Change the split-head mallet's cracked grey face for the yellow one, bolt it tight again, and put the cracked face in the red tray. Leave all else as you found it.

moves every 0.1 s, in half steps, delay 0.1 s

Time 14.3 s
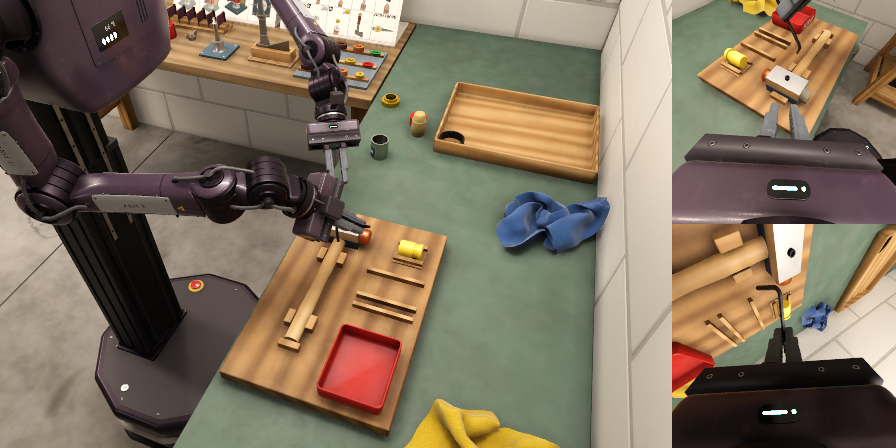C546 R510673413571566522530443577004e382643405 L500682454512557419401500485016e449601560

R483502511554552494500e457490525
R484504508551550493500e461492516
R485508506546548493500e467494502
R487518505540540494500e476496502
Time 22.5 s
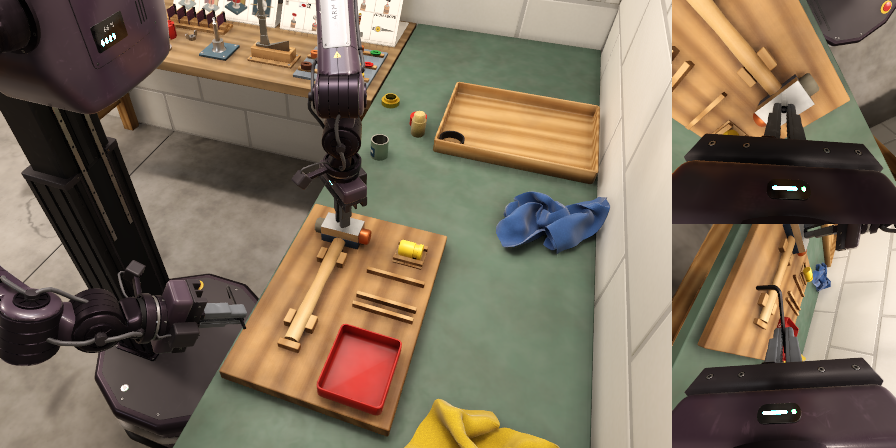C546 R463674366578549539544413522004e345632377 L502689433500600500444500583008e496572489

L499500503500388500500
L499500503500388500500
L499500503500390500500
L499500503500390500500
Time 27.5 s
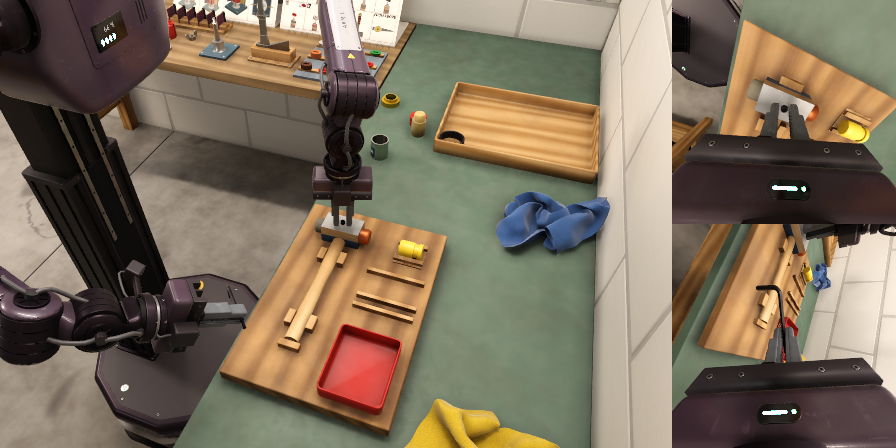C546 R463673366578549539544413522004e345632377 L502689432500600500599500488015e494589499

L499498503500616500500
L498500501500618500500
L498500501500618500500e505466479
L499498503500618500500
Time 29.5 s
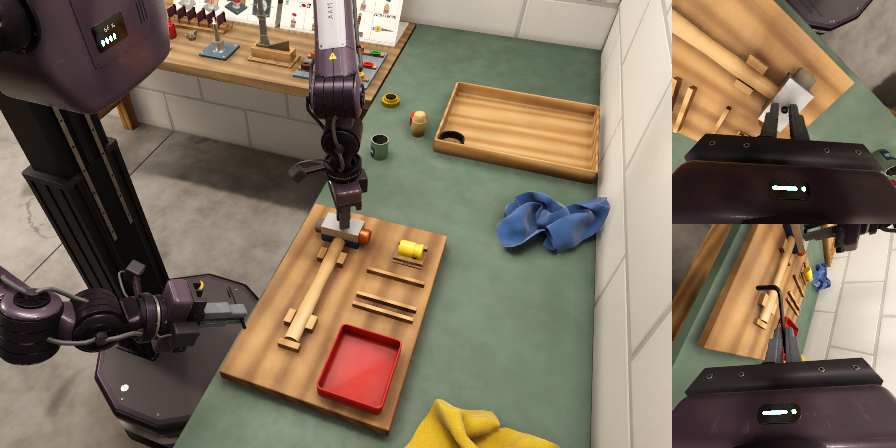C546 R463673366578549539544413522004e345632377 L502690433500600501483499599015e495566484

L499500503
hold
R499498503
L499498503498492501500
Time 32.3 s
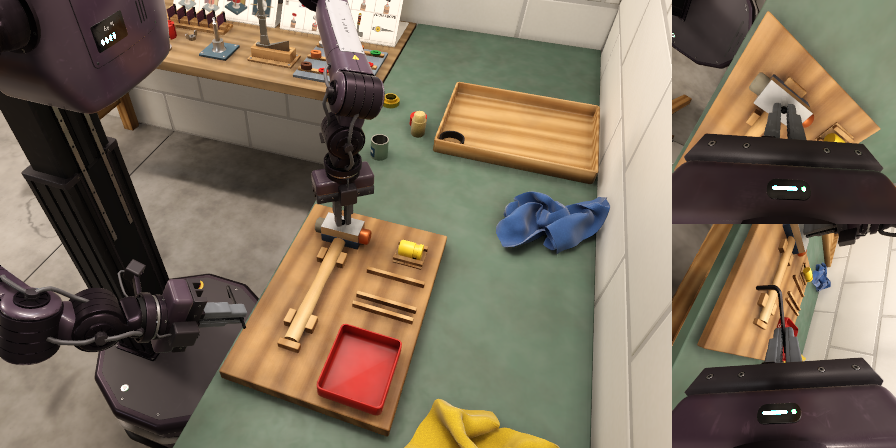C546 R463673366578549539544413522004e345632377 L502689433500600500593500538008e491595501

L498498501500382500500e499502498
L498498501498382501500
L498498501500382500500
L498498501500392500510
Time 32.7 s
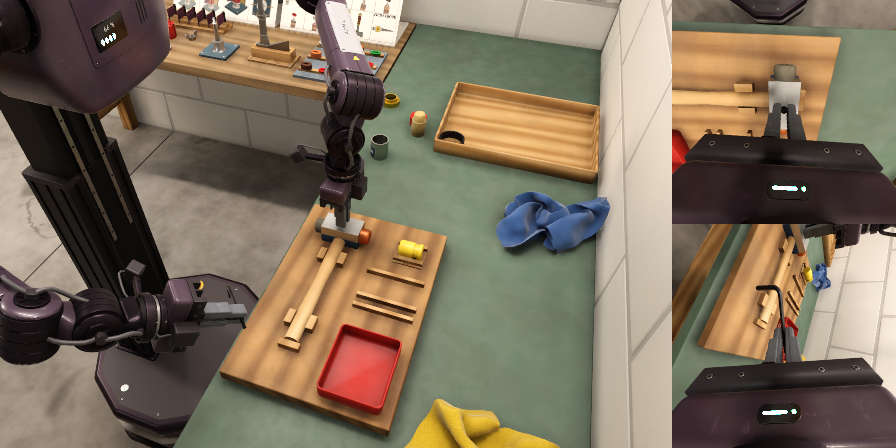C546 R463673366578549539544413522004e345632377 L502689433500600500527500596008e491597501

L498498501499432498507
L498498501499474498500
L498498501498494501500
hold
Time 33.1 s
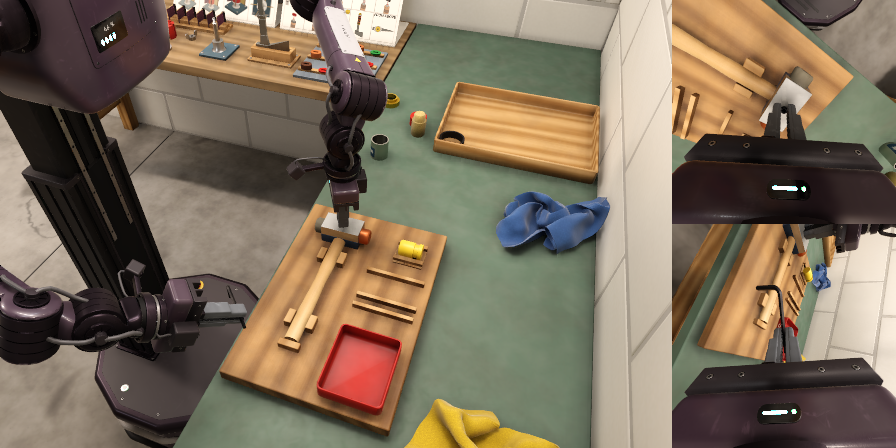C546 R463673366578549539544413522004e345632377 L502689432500600500485500599014e489601502

L499500503
hold
hold
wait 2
L499498503500550500500e507484496
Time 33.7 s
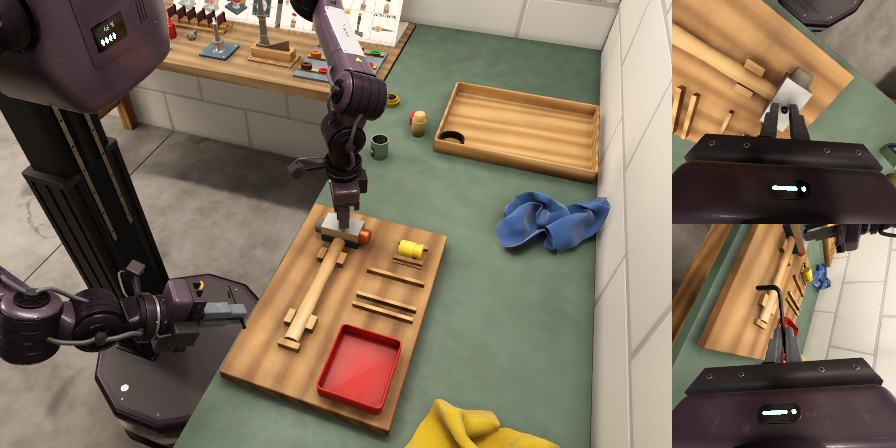C546 R463673366578549539544413522004e345632377 L502689432500600500485500599015e489601502

L499498503500600500500
L498498501499616498500
L496500502500618500500e511474492
L499498503500618500500
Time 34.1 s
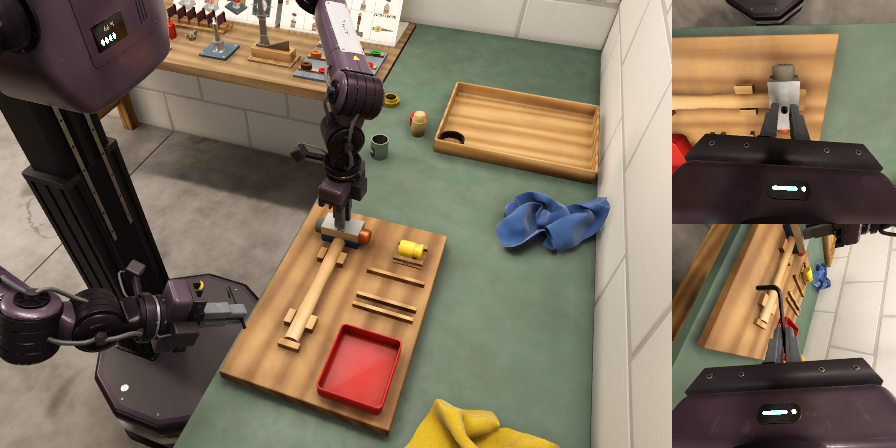C546 R463673366578549539544413522004e345632377 L502689432500600500553500585015e491597502

L501498502500618500500
L498500501500618500500e510470488
L498500501500618500500
L498498501500616500500
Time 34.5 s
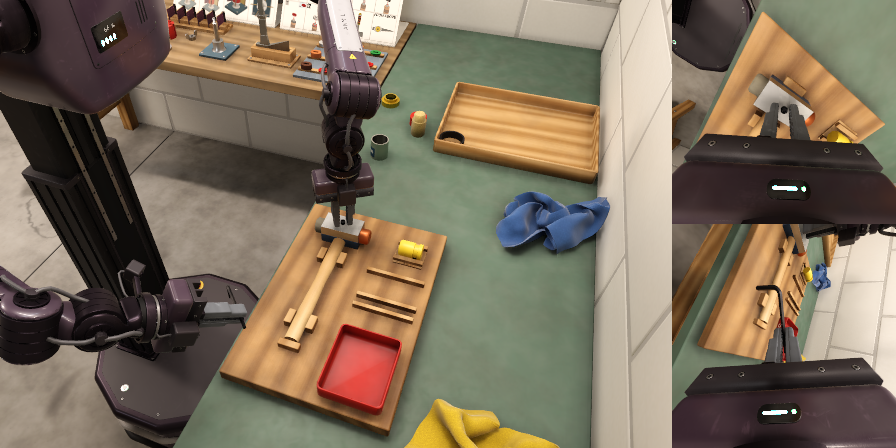C546 R463673366578549539544413522004e345632377 L502690432500600500599500510015e493591500

L496498502500616500500
L499498503500618500500e507470483
L499498503500618500500
L498498501498616501500e506466481
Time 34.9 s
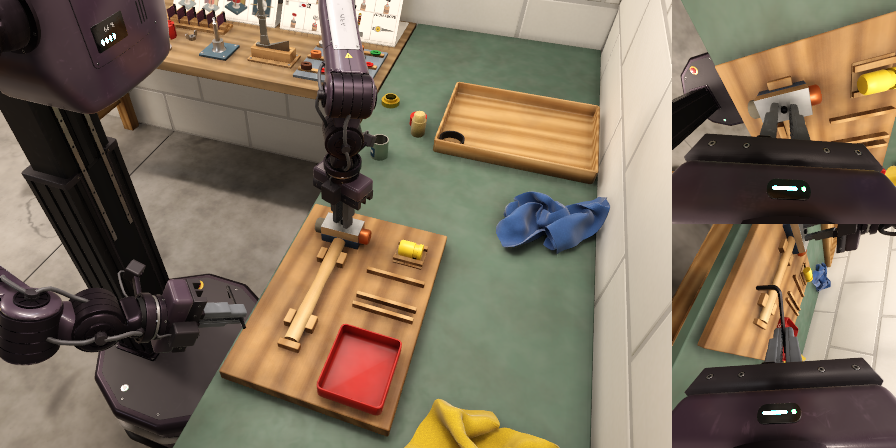C546 R463673366578549539544413522004e345632377 L502689433500600500570500429015e495585497

L499500503498616501500
L499498503500618500500
L496498502500618500500
L498498501500618500500e500464470
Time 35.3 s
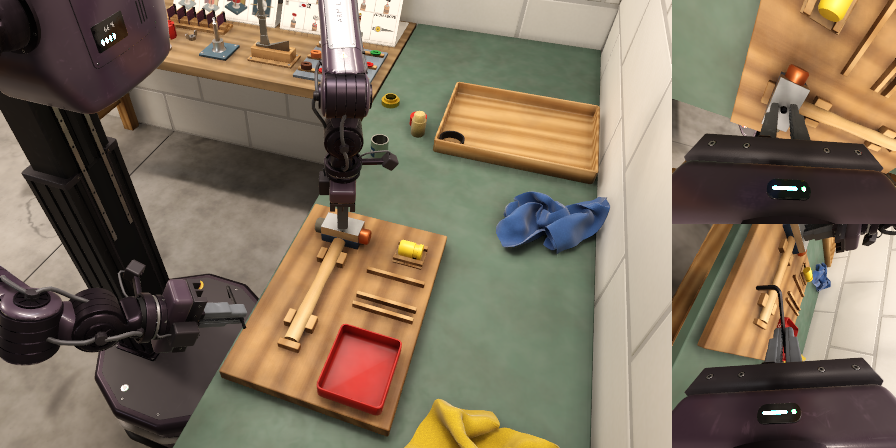C546 R463673366578549539544413522004e345632377 L502689432499600500488500401015e496577493

L499498503500618500500
L499498503500616500500
L499500503498616501500e498488488
L499498503498618501500e502500499
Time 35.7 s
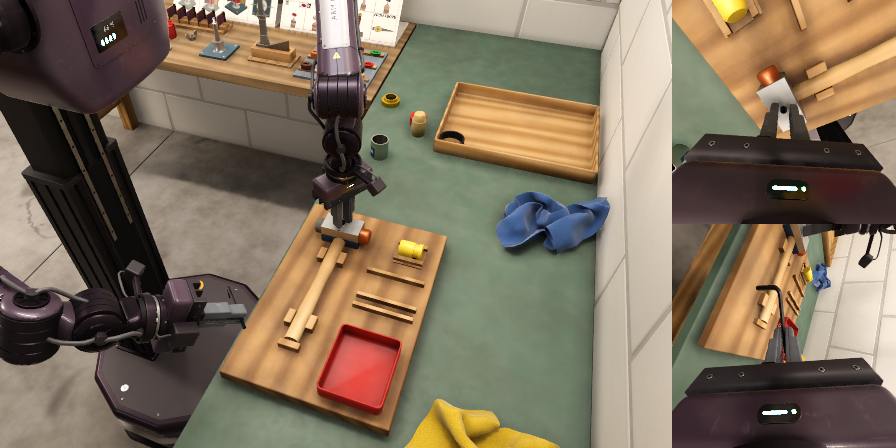C546 R463673366578549539544413522004e345632377 L502689432500600501415500447015e495570487

Re505502497 L500500504500618500500e499506503
Re504502500 L499500503500618500500e500506500
Re503502501 L498500501500618500500e500504500
L498498501498616501500e500496496
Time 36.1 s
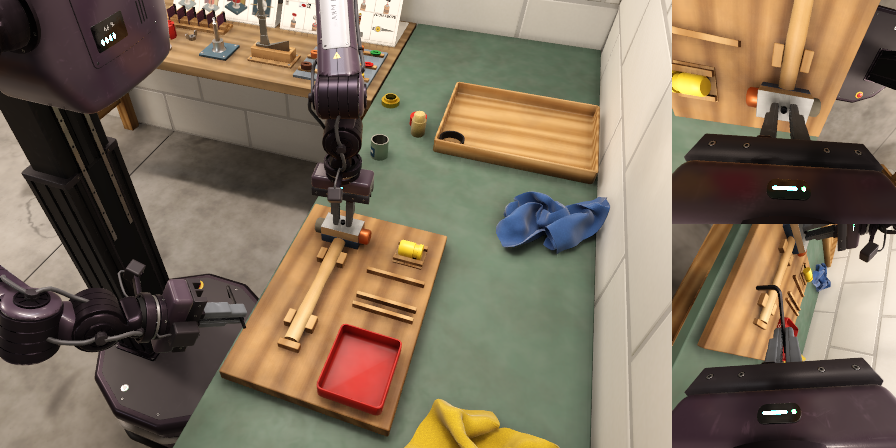C546 R463673366578549539544413522004e346632377 L502690433500600501406500534015e495570487

L498498501498616501500
L498498501500618500500
L499498503500610500485
L499498503500568500500
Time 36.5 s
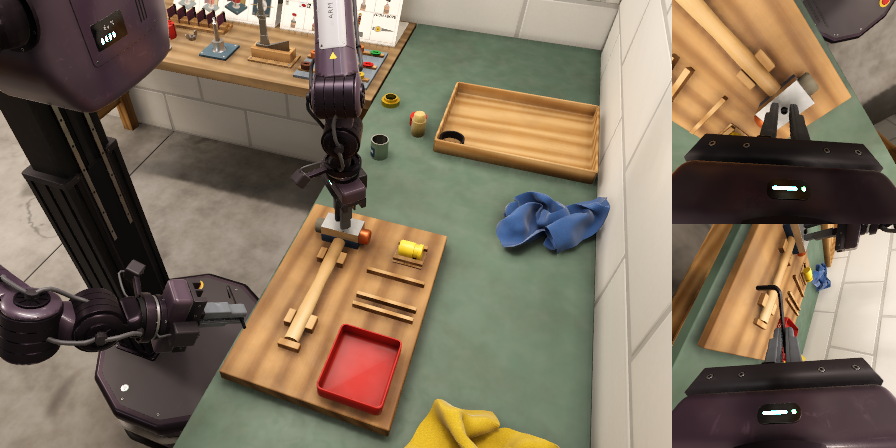C546 R463673366578549539544413522004e346632377 L502690432500600500467500595015e495566484

hold
hold
hold
hold
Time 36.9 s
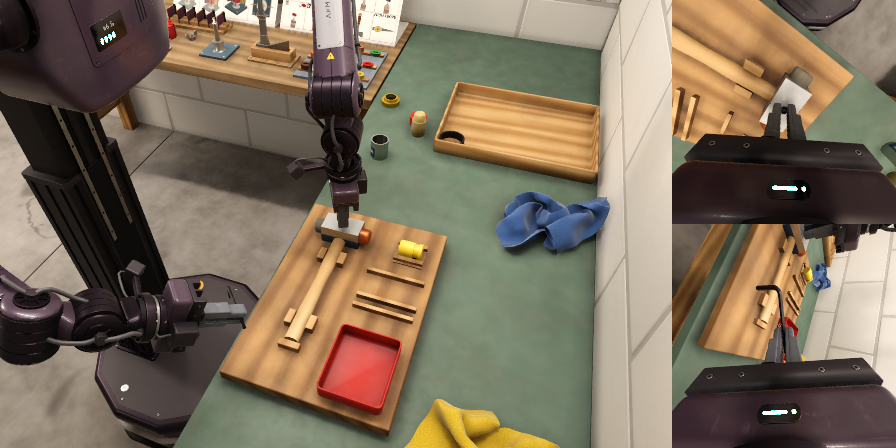C546 R463673366578549539544413522004e346632377 L502689433500600501487499599008e494563482

L499498503499492498500
L499498503499452498500
L498498501500406500500e508540532
L498498501498386501500
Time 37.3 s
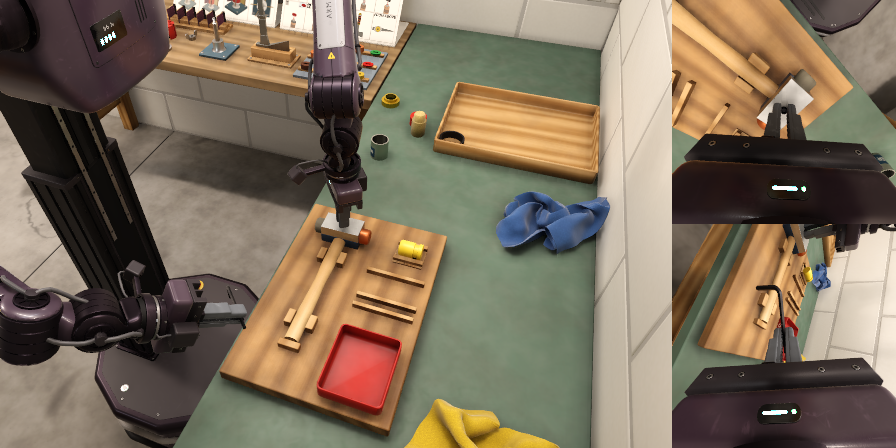C546 R463673366578549539544413522004e346632377 L502689433501600501462500592008e495565483

L499498503498384501500
L499498503500382500500
L499498503500382500500
L499498503500384500500
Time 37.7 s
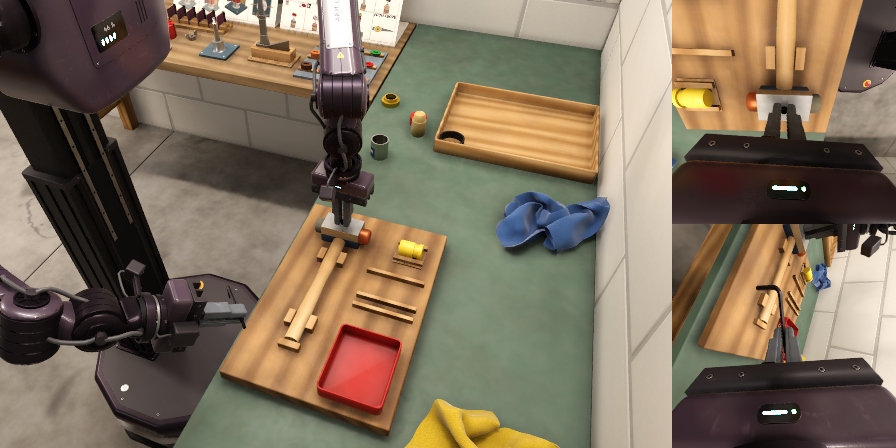C546 R463673366578549539544413522004e345632377 L502689432500600501404500528008e496574491

L498498501500384500500
L498498501500382500500
L498498501499382498500
L496498502499384498500
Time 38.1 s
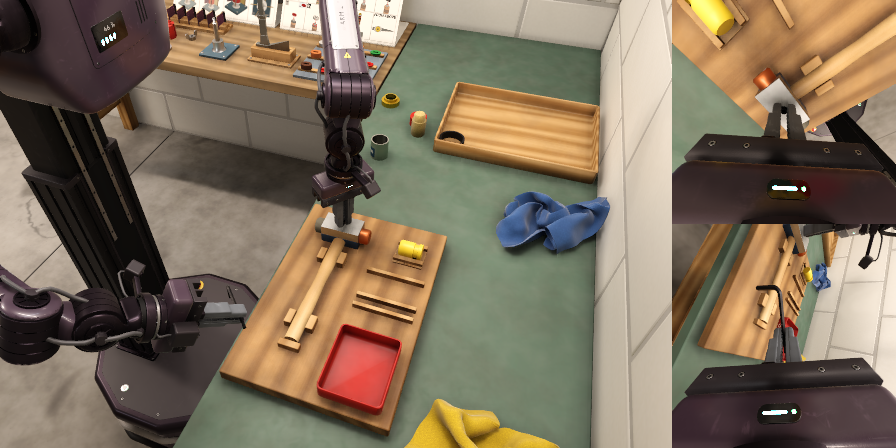C546 R463673366578549539544413522004e345632377 L502689433499600500419500442008e495582495

L496498502500384500500
L496498502500384500500e496520505
L496498502500382500500
L498498501500382500500
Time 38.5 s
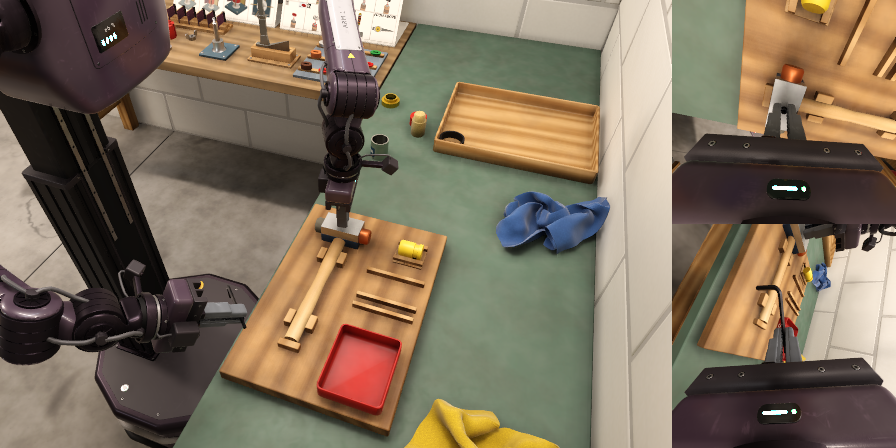C546 R463673366578549539544413522004e346632377 L502689433500600500494500400008e494588499

L498498501498382501500
L498498501498384501500
L498498501500384500500
L498498501500382500500e495512498
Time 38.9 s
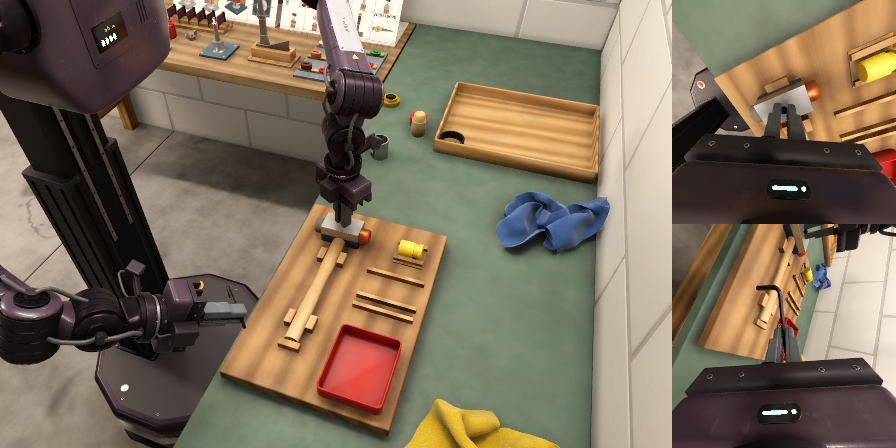C546 R463673366578549539544413522004e345632377 L502689433500600500574500433008e492595501

L498498501500382500500e501496497
L498498501500384500500e501500497
L498498501500384500500e501500497
L498498501500382500500e500500496
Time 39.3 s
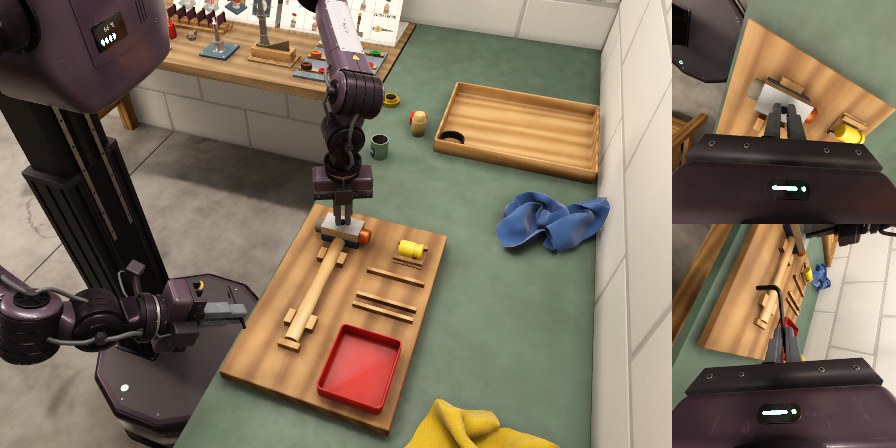C546 R463673366578549539544413522004e346632377 L502689433500600500599500516008e491596501

L498498501500382500500e501498497
L498498501499384498500
L498498501499384498500e492518502
L498498501500382500500
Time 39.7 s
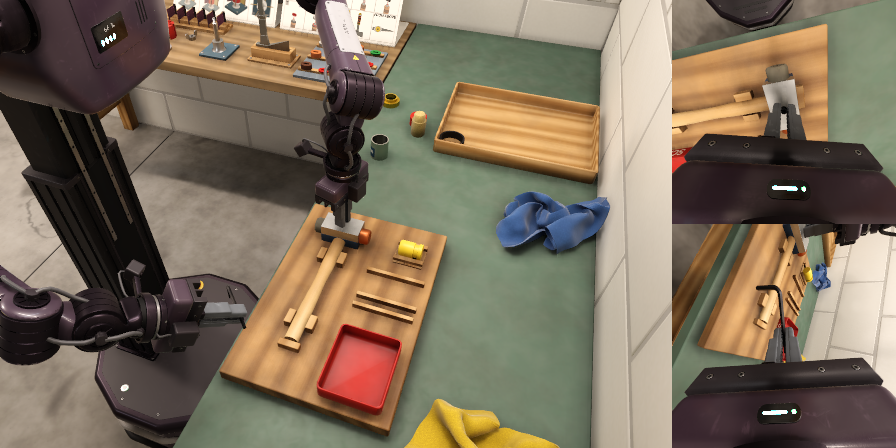C546 R463673366578549539544413522004e346632377 L502689433500600500549500587008e491597501

L498498501500390500510
L498500501499430498507
L498500501499474498500
hold
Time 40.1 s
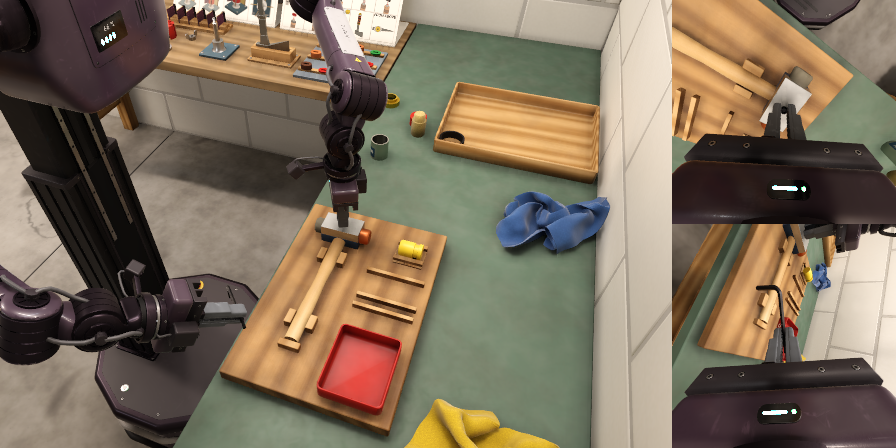C546 R463673366578549539544413522004e346632377 L502689433501600501486500599008e489601502

L498500501498500501500
hold
L499498503
hold
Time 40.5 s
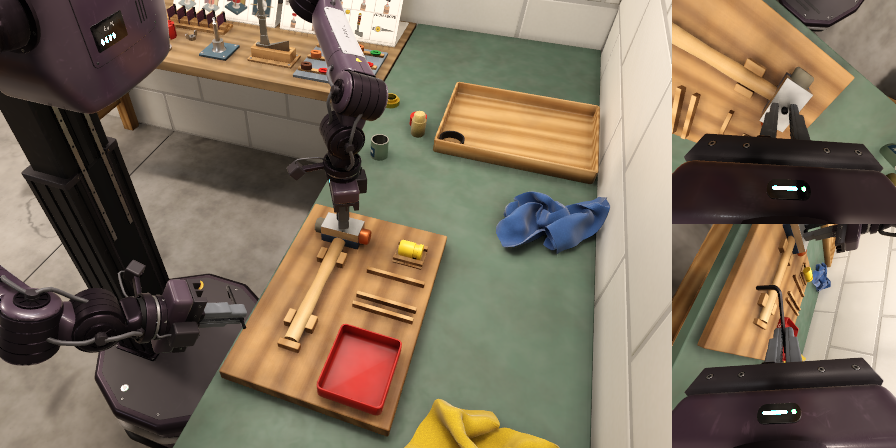C546 R463673366578549539544413522004e346632377 L502689432500600500485500599015e489602502

L499498503
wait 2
L499498503500550500500e508484494
L499498503500600500500
L498498501500616500500
L498500501500616500500
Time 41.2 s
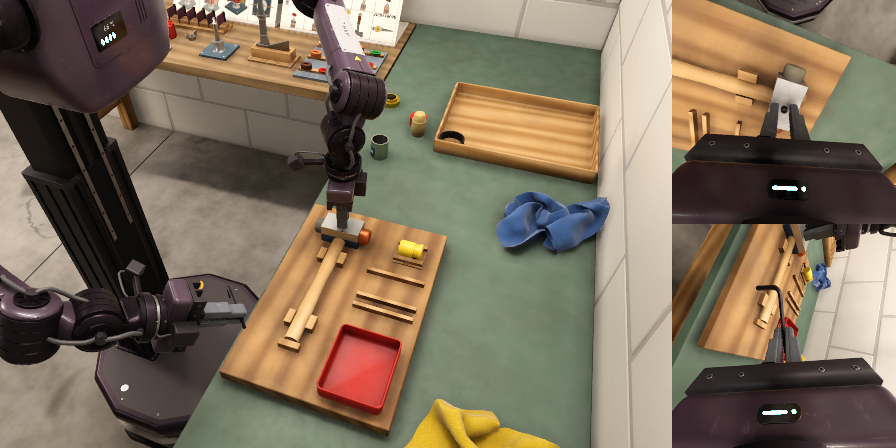C546 R463673366578549539544413522004e346632377 L502689433500600500522500597015e490599502

L498500501500618500500e511472492
L499498503500618500500
L498498501500618500500
L498498501500618500500
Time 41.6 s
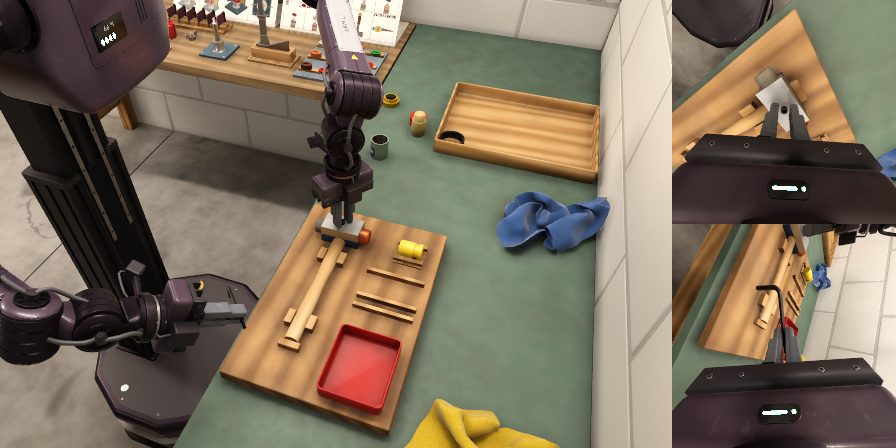C546 R463673366578549539544413522004e346632377 L502689433500600500590500544015e492593501

L499498503500618500500e510468488
L499498503500618500500
L498498501500618500500
L496500502500616500500e507466483
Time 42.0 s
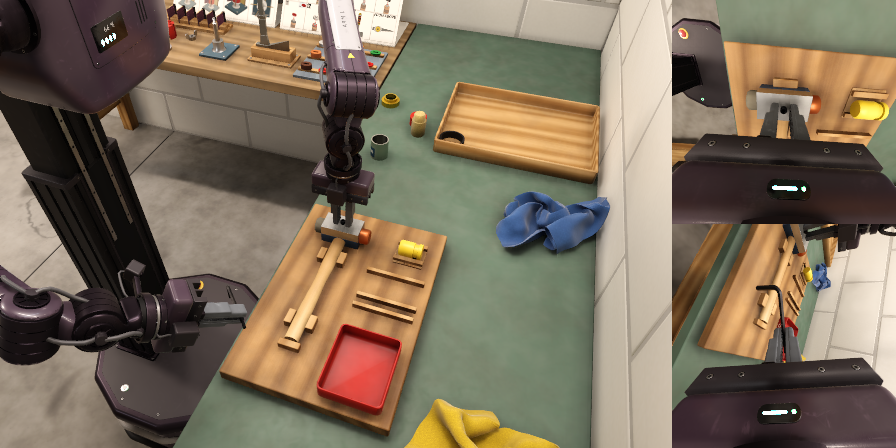C546 R463673366578549539544413522004e346632377 L502689432500600500590500456015e494587498

L498500501498616501500
L499498503500618500500
L497498504500618500500
L498498501498618501500
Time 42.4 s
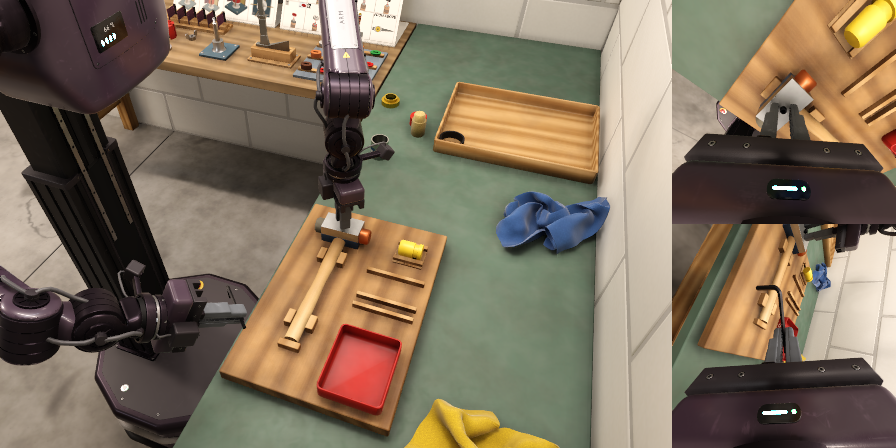C546 R463673366578549539544413522004e346632377 L502689433500600500522500402015e495580495

L501498502500616500500e501464472
L499498503500618500500
L498498501498618501500
L498500501498616501500e500482482
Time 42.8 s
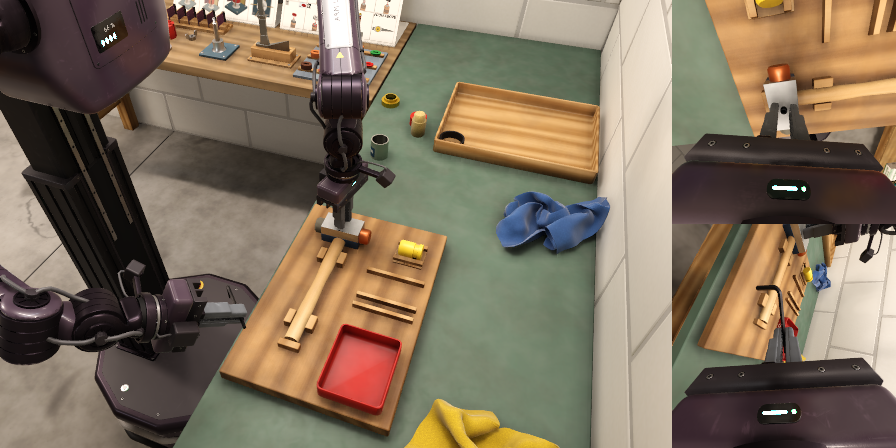C546 R463673366578549539544413522004e346632377 L502689433500600501437500423015e496572489

Re504500498 L499500503500616500500e499496494
L499498503500618500500e501504497
L499498503500618500500e500500496
L498498501498618501500e500496496
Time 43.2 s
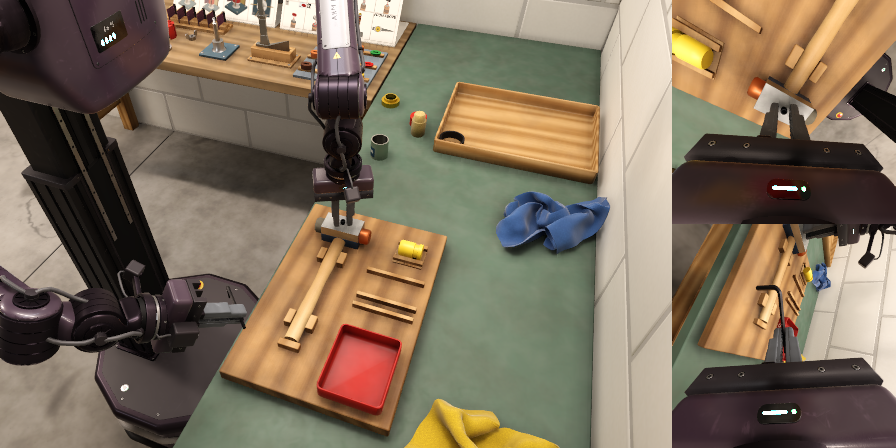C546 R463673366578549539544413522004e346632377 L502689433500600501400500501015e495570487

L498500501498618501500e501500497
L499500503500618500500
L500498504500616500500
L498498501500610500485
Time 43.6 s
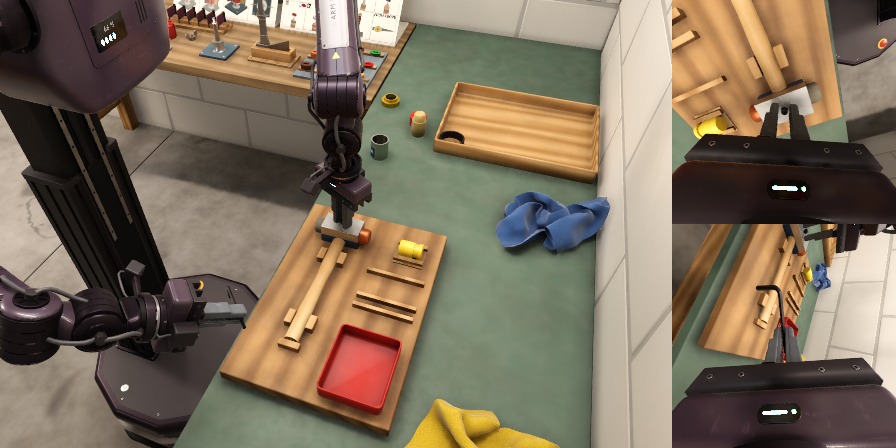C546 R463673366578549539544413522004e346632377 L502690433500600501439499579015e495568486

L499498503500568500500
L497498504500522500500
hold
L499500503
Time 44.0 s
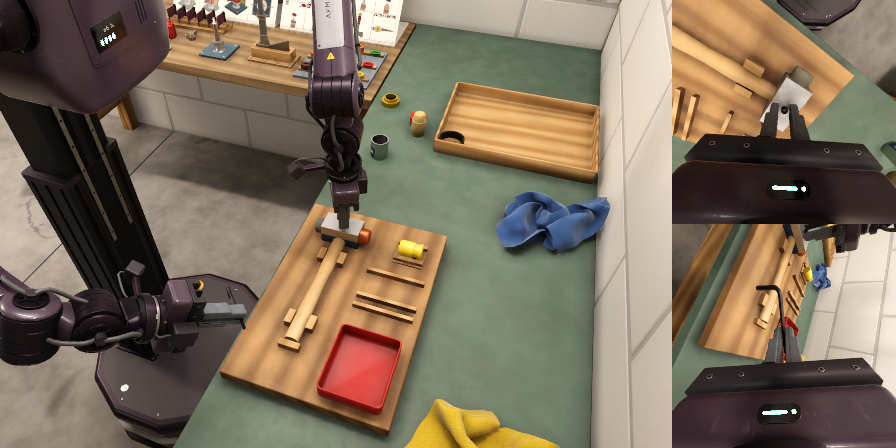C546 R463673366578549539544413522004e346632377 L502689433500600501487499599015e494564482

hold
L498500501499492498500
L498500501499450498500
L498500501498406501500e509538534
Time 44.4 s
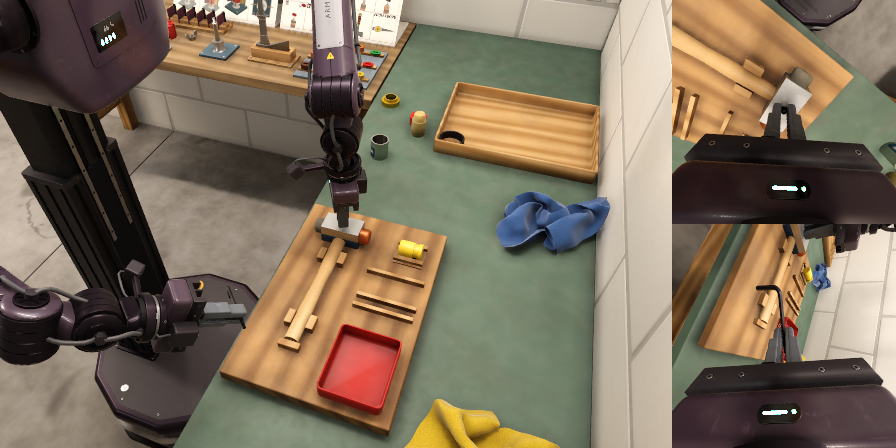C546 R463673366578549539544413522004e346632377 L502689433501600501484499599008e494564482

L498500501498388501500e508560545
L498500501498384501500
L499500503498382501500
L499500503500382500500
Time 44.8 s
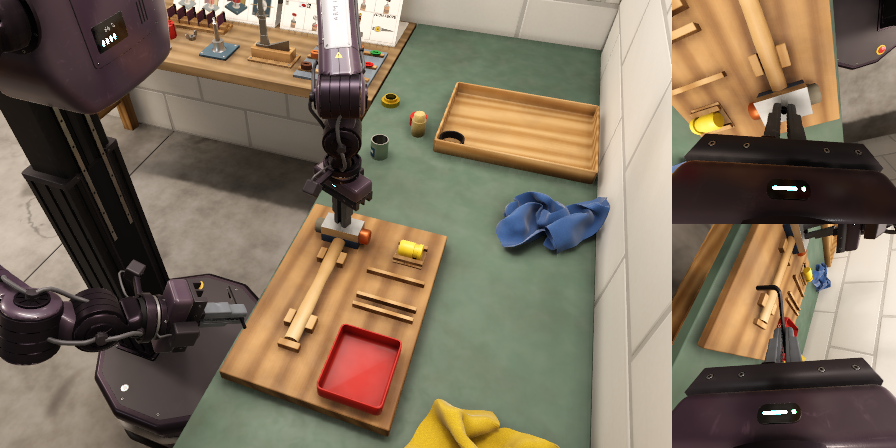C546 R463673366578549539544413522004e346632377 L502689433500600501419500559008e496574490

L498500501500382500500
L498500501500382500500
L498500501499382498500
L498500501499384498500
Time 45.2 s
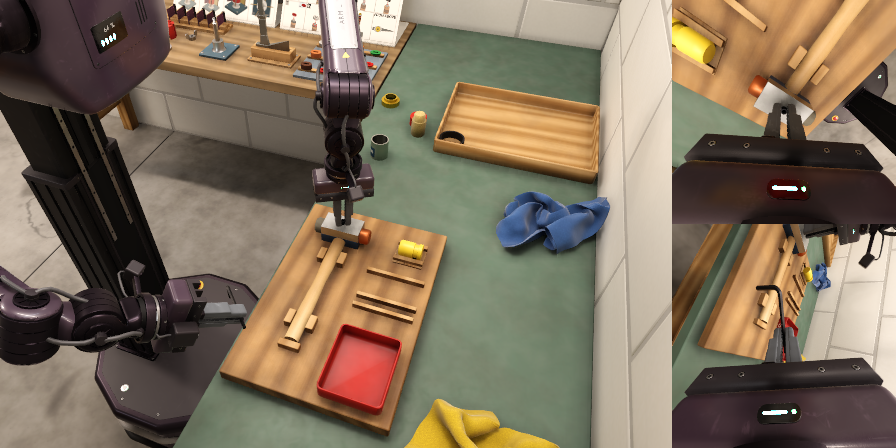C546 R463673366578549539544413522004e346632377 L502689433499600500404500472008e495582495

L498500501500384500500
L498500501500382500500e496518505
L498500501500382500500
L498500501500384500500
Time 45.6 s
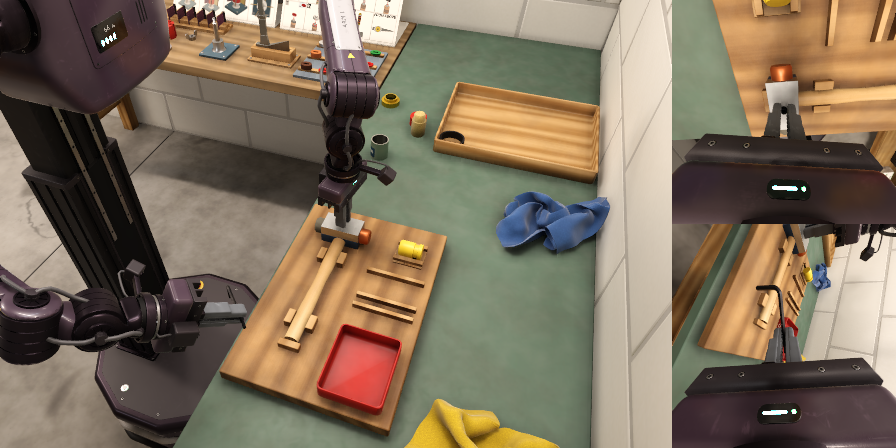C546 R463673366578549539544413522004e346632377 L502689433500600500462500408008e494588498

L498500501500384500500
L498500501500382500500
L498500501499382498500
L498500501499382498500e493516504
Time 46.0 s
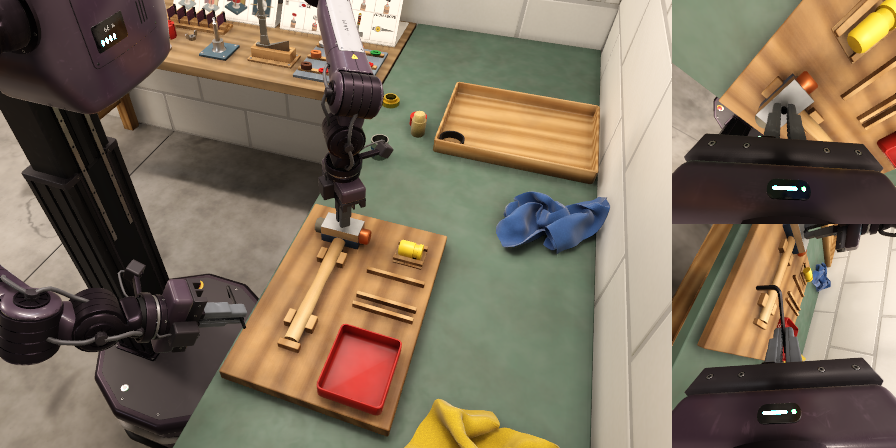C546 R463673366578549539544413522004e346632377 L502689433500600500548500412008e492594501

L498500501500384500500e499502498
L498500501500384500500e501500497
L498500501500382500500e499502498
L498500501498382501500e499502498
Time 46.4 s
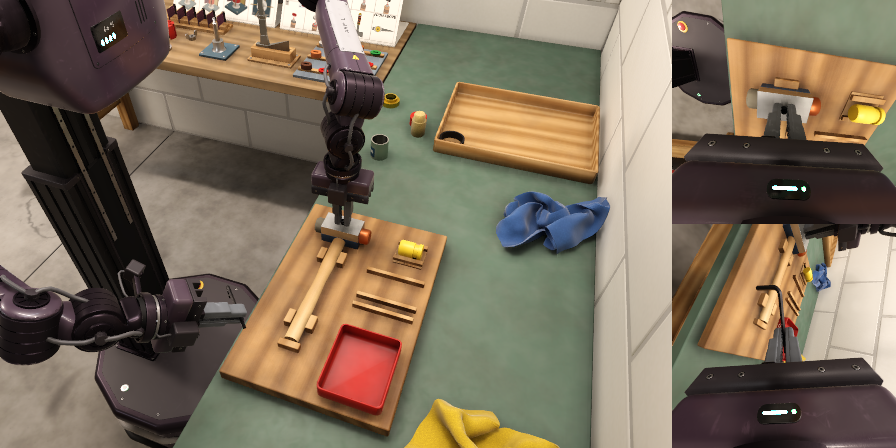C546 R463673366578549539544413522004e346632377 L502689433500600500599500483008e491596501

L498500501499382498500e501498497
L498500501500384500500e499502498
L498500501500384500500e501498497
L498500501500382500500
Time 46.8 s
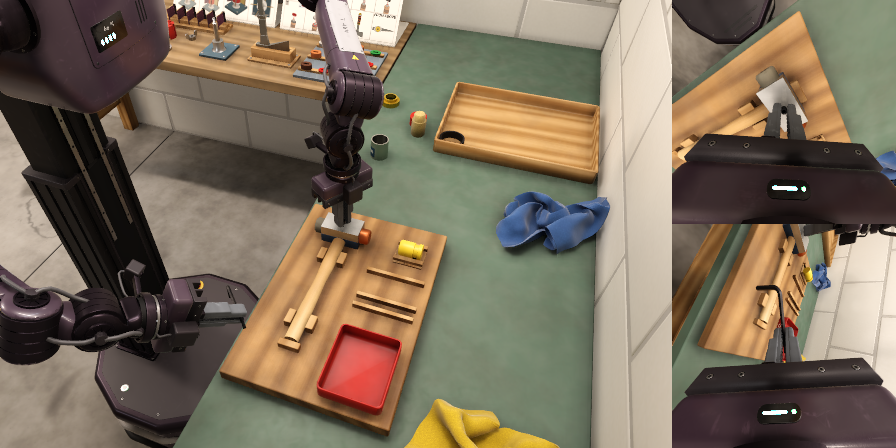C546 R463673366578549539544413522004e346632377 L502689433500600500575500566008e491596501

L498500501499382498500e494516501
L500500500499390498510
L498500501498426501507e484534504
L498500501498464501500e480542504
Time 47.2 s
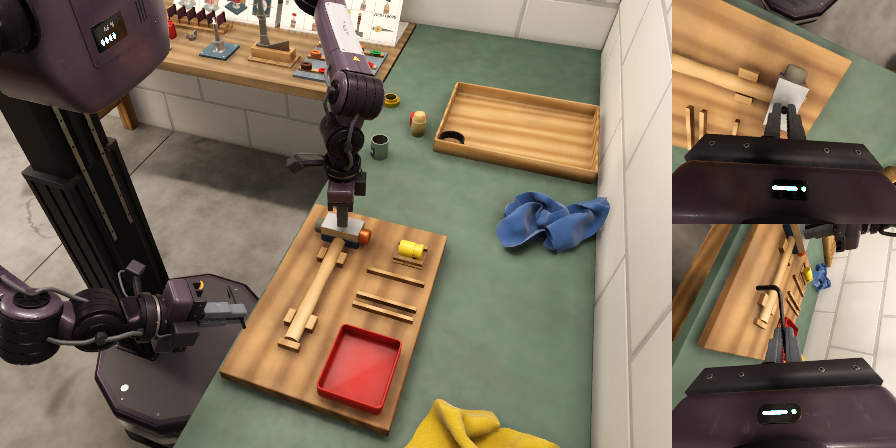C546 R463673366578549539544413522004e346632377 L502689433500600501497499600008e490599501

L499500503500486500500
hold
hold
hold
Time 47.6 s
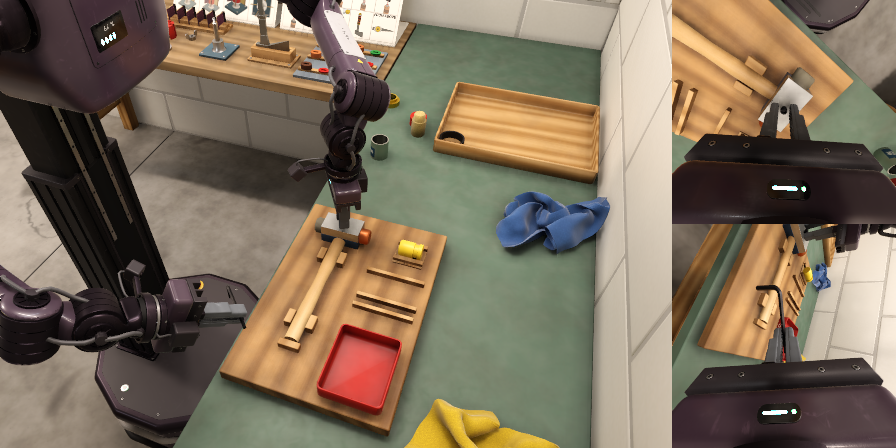C546 R463673366578549539544413522004e346632377 L502689433500600500480500598015e488604502

hold
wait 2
L498492501499514498500
L498486501499530498506e509482500
L501482502501556493500e520460499
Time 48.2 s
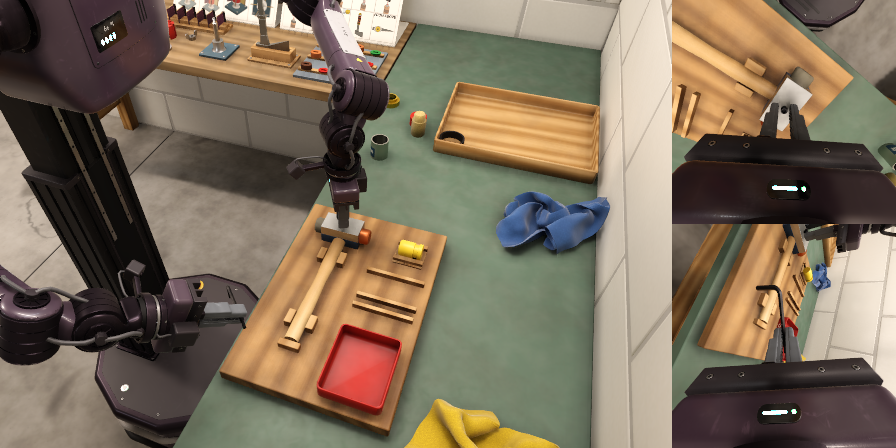C546 R463673366578549539544413522004e346632377 L502688432501600500488500599015e488603502

L502480504502582487512e520456503
L502484504504594482500e513468507
L501490502506598477520e508476511
L501494502508600473500e508476514
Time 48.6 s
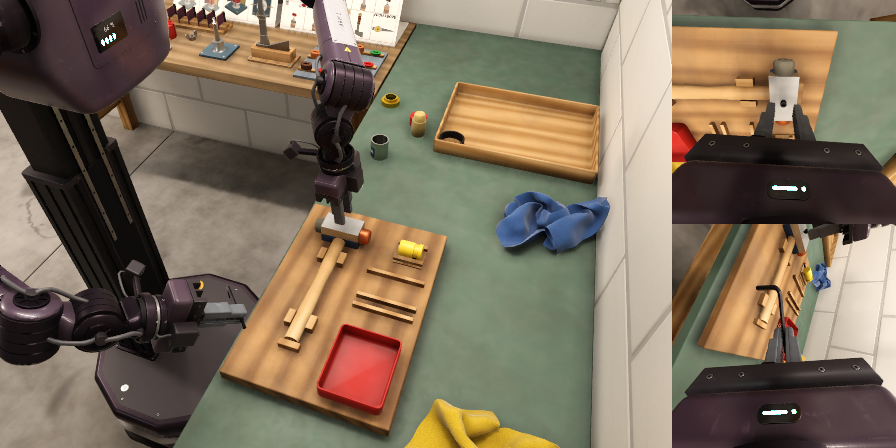C546 R463673366578549539544413522004e346632377 L502685432512599499548496588032e491596504

L501494502510600472506
L502496499514598472500
L502498499520596469507e508472498
L502498499525594466500
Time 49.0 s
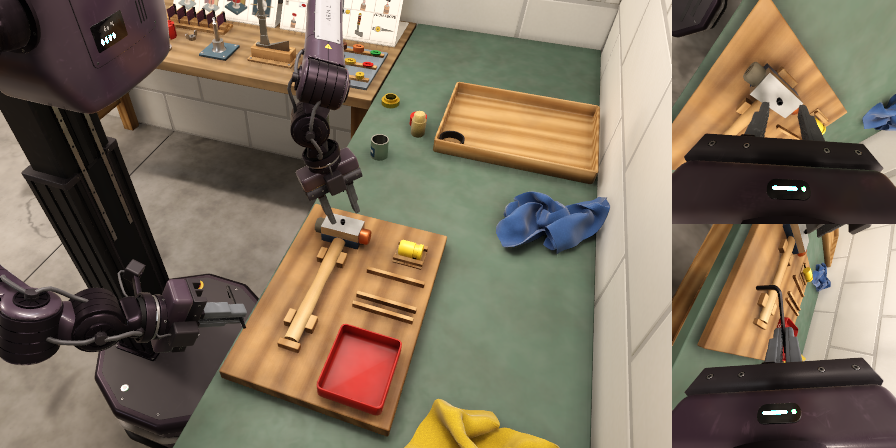C546 R463673366578549539544413522004e346632377 L503684432530595492592474530048e493591506

L500498500529594466505
L500498500534592466500e510466476
L501498502537590464503
L501498502543586461500
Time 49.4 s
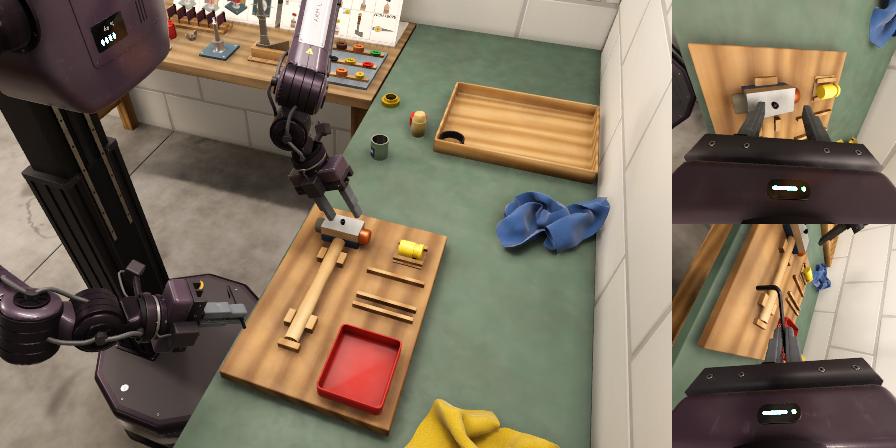C546 R463673366578549539544413522004e346632377 L504684432547587486577452457056e495583503

L501496502546582459500e503478455
L501496502551580459500e501496468
L499496503553578458500e498500471
L498498501553574458500e498496462
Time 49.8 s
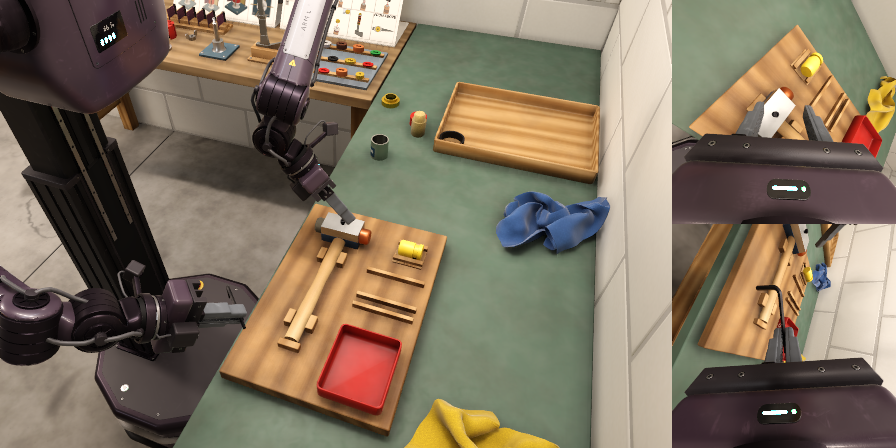C546 R463674366578549539544413522004e346632377 L504684432562576482518463409056e495579495

L500496500549566460500e496486450
L498498501539548470500
L500498500525530482500
L498498501511514492500
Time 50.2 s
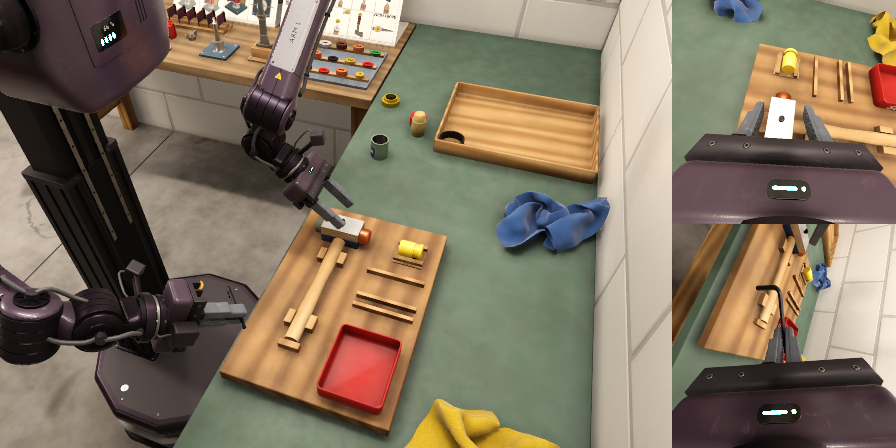C546 R463673366578549539544413522004e346632377 L504683432571566476471496404056e495577485

L499498503503504496500
hold
hold
hold
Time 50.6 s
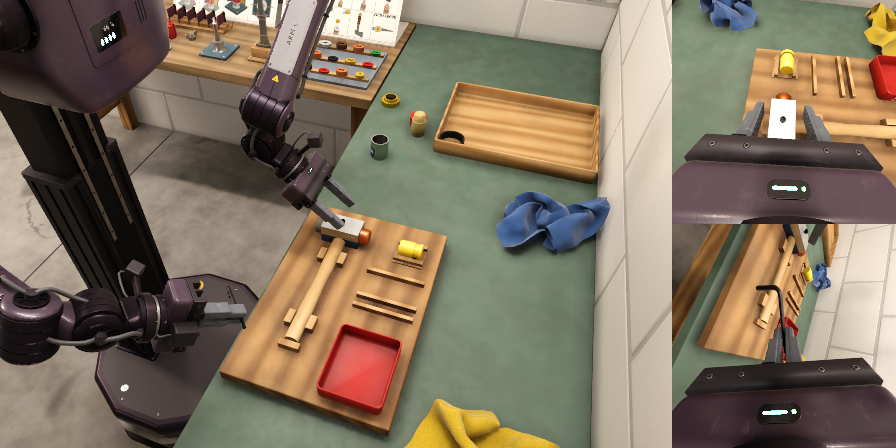C546 R463673366578549539544413522004e346632377 L504683432572564475467500406056e494576482

hold
L498506501
L498514501500500500497
L496522502
L497528504
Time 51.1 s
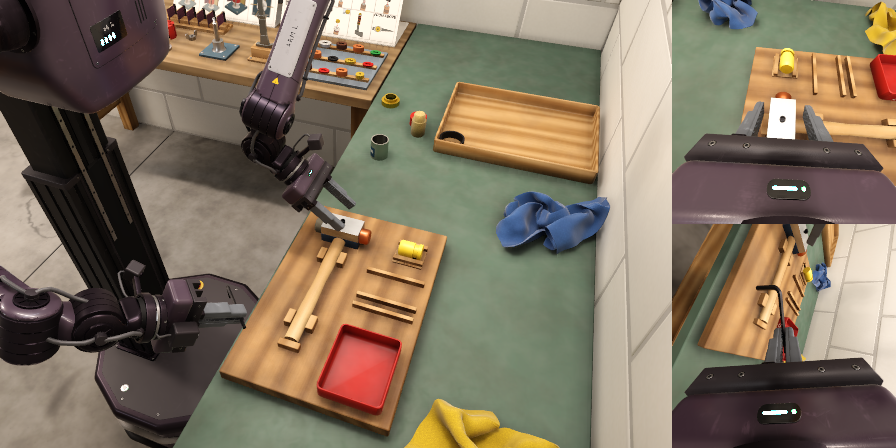C546 R463673366578549539544413522004e346632377 L504685431572564475467500406056e494577481

L499522503
L499510503
hold
hold
